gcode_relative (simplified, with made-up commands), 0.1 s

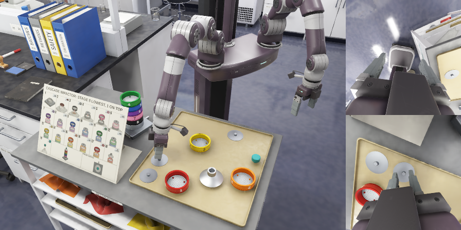R 304 -606 50, -7 -16 -99, -91 41 0, 30. L 449 35 107, 0 0 -100, 0 -100 0, 94. Base. Camera 1050 -918 877, -70 36 -62, 49 87 -4

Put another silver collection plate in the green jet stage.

T1 G91 G1 X0.2 Y-0.1 Z-7.0
